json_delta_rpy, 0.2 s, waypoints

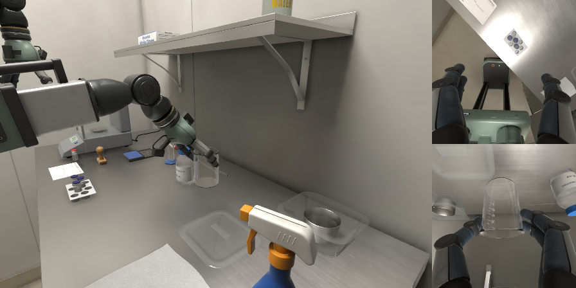R 535 -595 171, 47 -43 -77, 67 74 0, 63, tips 0 -44 145, 12 35 147, -12 36 146. L 549 -103 325, 1 0 -100, 0 -100 0, 126, tips 0 75 145, 12 -74 147, -12 -74 147. Camera -37 -704 397, 94 12 -31, 13 -99 0

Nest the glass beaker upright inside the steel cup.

{"right": {"position": {"x": -26.4, "y": -70.9, "z": 5.9}, "rotation": {"roll": -0.3, "pitch": -0.3, "yaw": -5.5}, "grip": 0.38, "thumb": {"thumb_x": 0.0, "thumb_y": 13.0, "thumb_z": -1.1}, "index": {"index_x": 0.0, "index_y": -10.8, "index_z": -1.5}, "middle": {"middle_x": 0.0, "middle_y": -9.9, "middle_z": -1.2}}, "left": {"position": {"x": 0.0, "y": -0.1, "z": 0.0}}}
